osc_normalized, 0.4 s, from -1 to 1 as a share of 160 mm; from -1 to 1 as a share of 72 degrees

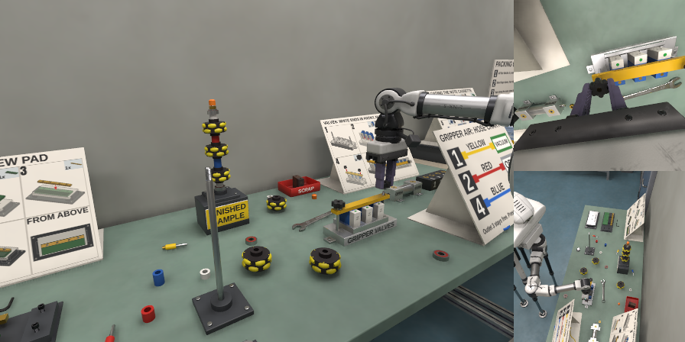R 714 -163 973, 1 0 -100, -25 97 0, 30. Base. Camera 82 354 1238, 93 -22 -28, -25 -97 -5

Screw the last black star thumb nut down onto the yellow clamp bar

[-0.002, 0.003, -0.091, 0.000, 0.000, 0.000, 0.99, 0.000, 0.000, 0.000]
